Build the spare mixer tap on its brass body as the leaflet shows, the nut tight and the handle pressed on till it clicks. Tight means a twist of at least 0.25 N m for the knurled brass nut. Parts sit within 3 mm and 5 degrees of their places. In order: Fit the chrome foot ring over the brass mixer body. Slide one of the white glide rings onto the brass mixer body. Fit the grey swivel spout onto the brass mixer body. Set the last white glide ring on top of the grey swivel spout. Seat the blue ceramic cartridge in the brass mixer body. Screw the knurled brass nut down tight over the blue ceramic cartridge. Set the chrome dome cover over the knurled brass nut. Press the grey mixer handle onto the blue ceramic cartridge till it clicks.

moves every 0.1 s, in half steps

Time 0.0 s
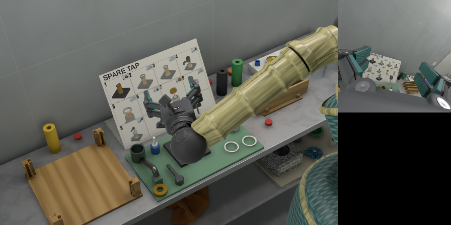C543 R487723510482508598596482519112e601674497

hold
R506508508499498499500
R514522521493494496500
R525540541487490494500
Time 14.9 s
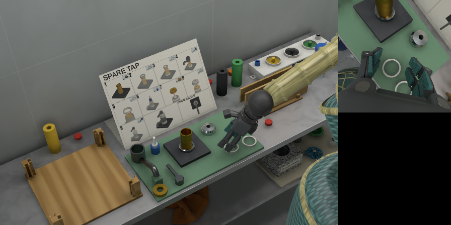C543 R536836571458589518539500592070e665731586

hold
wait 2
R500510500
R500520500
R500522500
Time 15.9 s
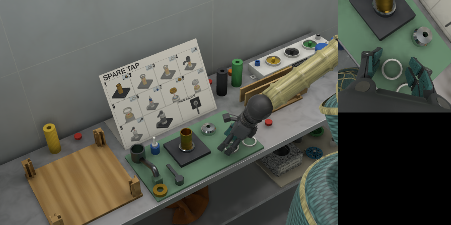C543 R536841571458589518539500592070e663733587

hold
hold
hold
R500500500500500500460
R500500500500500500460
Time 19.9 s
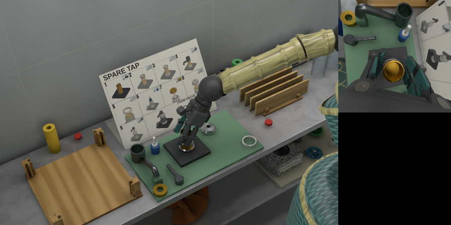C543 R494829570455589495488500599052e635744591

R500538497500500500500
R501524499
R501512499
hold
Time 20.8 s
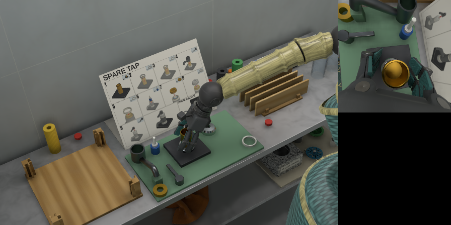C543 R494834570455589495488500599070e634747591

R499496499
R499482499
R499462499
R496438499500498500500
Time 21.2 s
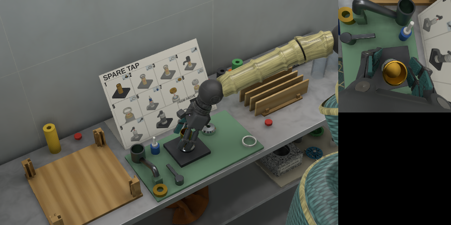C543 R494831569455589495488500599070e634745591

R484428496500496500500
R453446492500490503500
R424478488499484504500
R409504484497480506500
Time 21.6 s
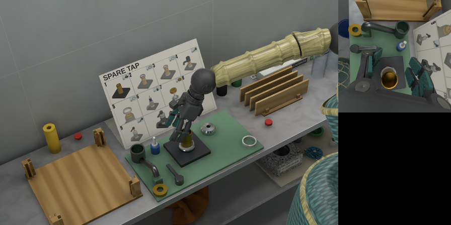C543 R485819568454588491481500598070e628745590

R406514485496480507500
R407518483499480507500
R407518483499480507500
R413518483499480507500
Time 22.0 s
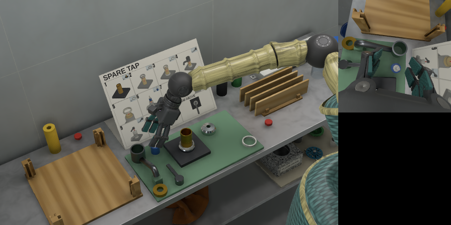C543 R465822564452586482466501594070e611757589

R420516487499482507500
R439512490499488507500
R459508492499492504500
R480504495500496503500
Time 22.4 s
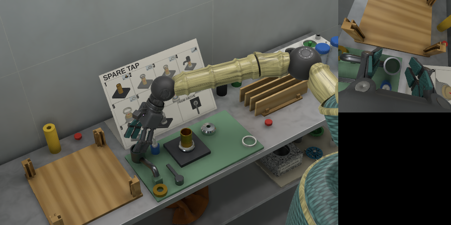C543 R451825562452584476456501590070e599766586

hold
hold
hold
hold
hold
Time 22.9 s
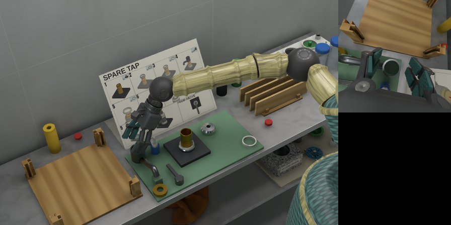C543 R450825561451584476456500590070e598766586

hold
R500512500
R497526500
R497528500
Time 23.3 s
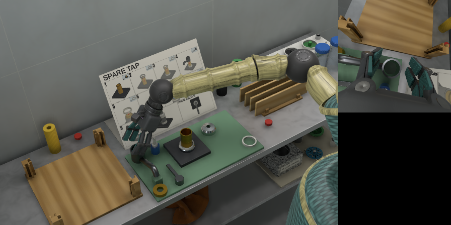C543 R450829562451584476456500590070e598768586

R499520499
R501512499
R501506499
hold
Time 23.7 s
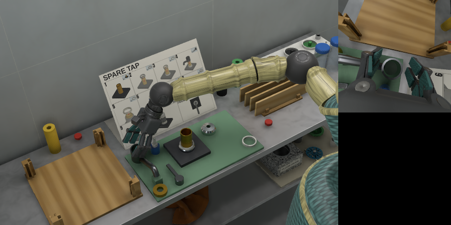C543 R450831561451584476456500590070e598769586

R500500500
R500500500
hold
R500500500500500500460
R500500500500500500460
R500500500500500500460
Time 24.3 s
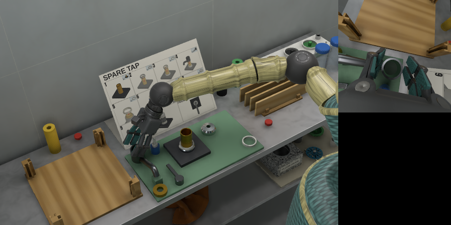C543 R450831561451584476456500590053e598769586

R500500500500500500490
R500496500500500500490
R500478500500500500490
R501454499
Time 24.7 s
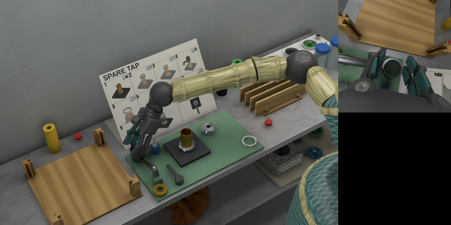C543 R450830562451584476456500590053e598769586

R510430501
R521416503
R543418507499498499500
R566432508
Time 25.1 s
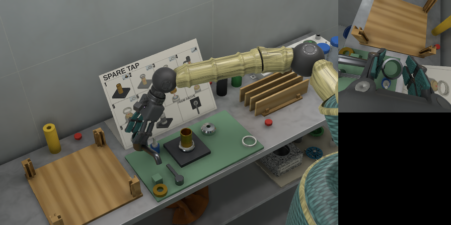C543 R455814562451584476455500590053e603760587

R586450513500498500500e580466522
R597466515e595474524
R603474515499496499500e597486524
R603478515e599488520
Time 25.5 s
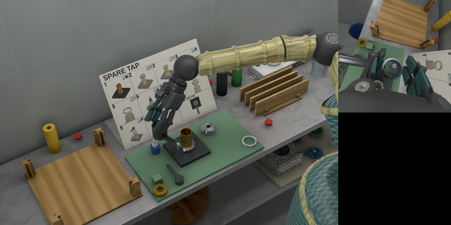C543 R472806565451584476455499589053e623754592

R600478515e596494517
R591482513499498499500e588498513
R564500510e560504509
R536516505497498497500
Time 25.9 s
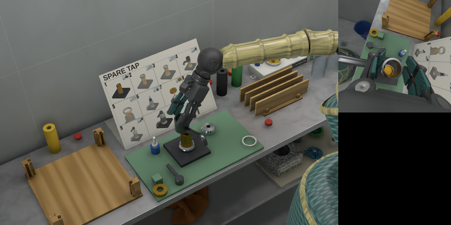C543 R493802568451584475453499588053e641754595

R513516501
hold
R501500499
hold
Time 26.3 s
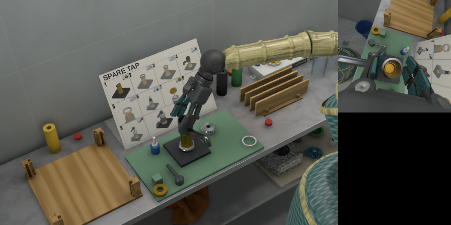C543 R495805569452584474453500588053e642755595

hold
hold
hold
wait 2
R503504500
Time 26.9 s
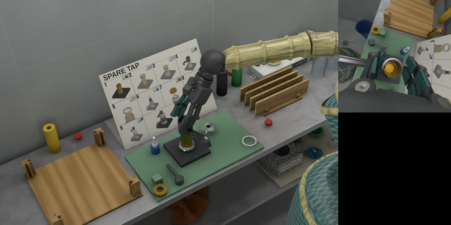C543 R495805569452584474453500588053e642755595

R504512501
R503518500
R501522499
R500534500
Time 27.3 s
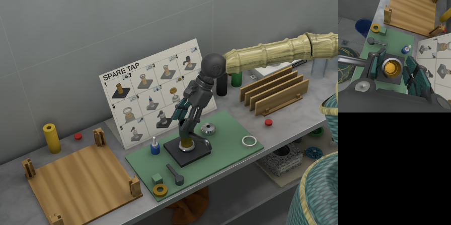C543 R495810569452584474453500588053e643757596

R500544500
R500548500
R500542500
R501532499
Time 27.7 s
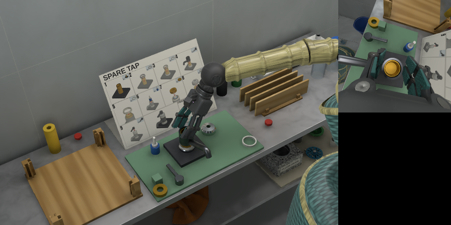C543 R495820569452584474453500588053e642761597

R501522499
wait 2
R500498500
hold
R500500500500500500513
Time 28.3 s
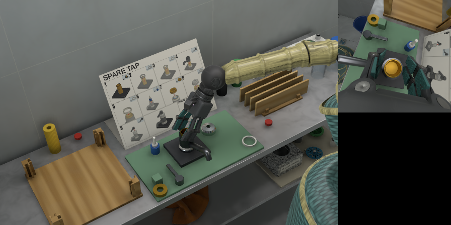C543 R495822569452584474453500588053e642763597

hold
hold
hold
R501496499
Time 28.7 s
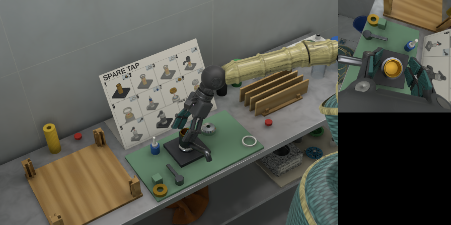C543 R495822569452584474453500588067e642763597

R503480500500506500500
R510468501501512499500
R537484504500522497500
R566510508498534496504
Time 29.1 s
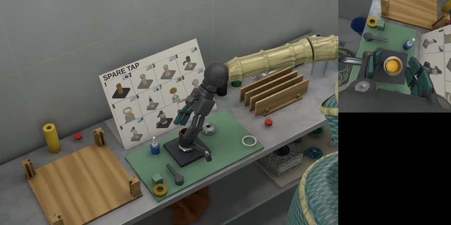C543 R499818569451584479461500592067e646757596

R580524513501538496500
R583526513501538496500
R583528510500538494500
R584528512500540494500
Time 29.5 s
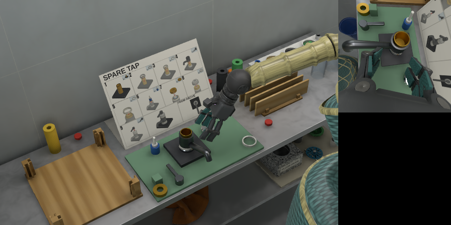C543 R516824572449586493489501599071e662748593

R584528515500540494500
R583526513500538494500
R581526512500538494500
R581526512500540494500
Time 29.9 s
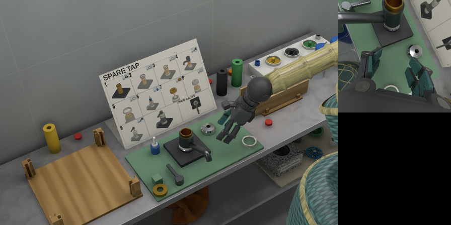C543 R535830575452587508518501598071e675742589

R581526512500538494500e550496486
R577524511500536494500
R560520509501528496500
R538514505501520496500
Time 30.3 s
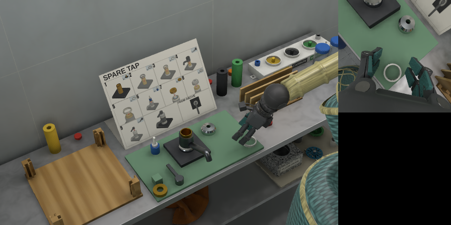C543 R550834577458589519541501591071e686742586

R517506502500510497500
hold
hold
hold
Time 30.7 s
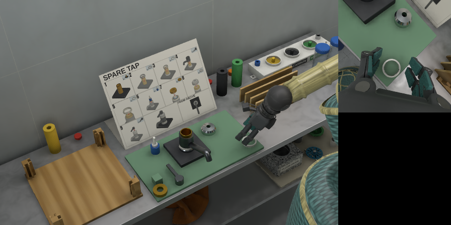C543 R553836578460589521547500588071e687741586

hold
R500500500
hold
hold
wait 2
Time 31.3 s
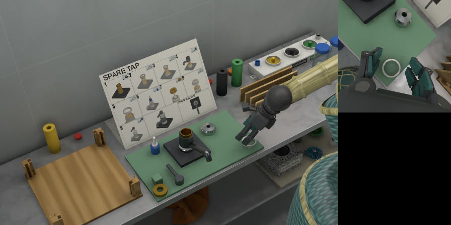C543 R553836578460589521547500588071e687741586

R499510499
R499522499
R500524500
R500518500
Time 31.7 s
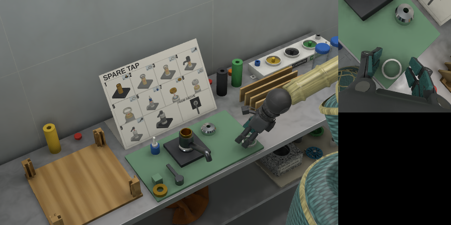C543 R553840578460589521547500588071e686743587

R501510499
R500506497
hold
hold
hold
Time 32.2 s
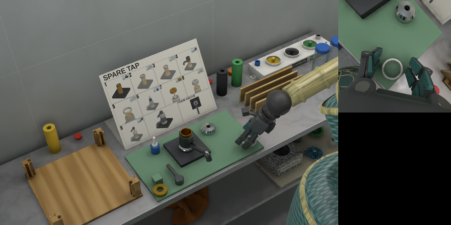C543 R553841578460589521547500588071e686744588

R499500501500500500460
R499500501500500500460
R500500500500500500460
R501498499500500500460
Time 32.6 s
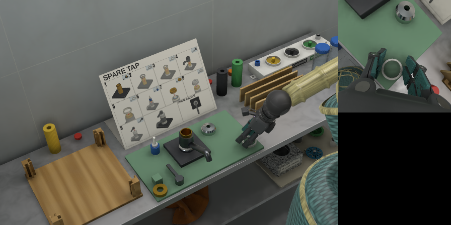C543 R553841578460589521547500588052e686744588

R500498500500500500490
R499500499500500500490
R496490499500500500490
R494472497
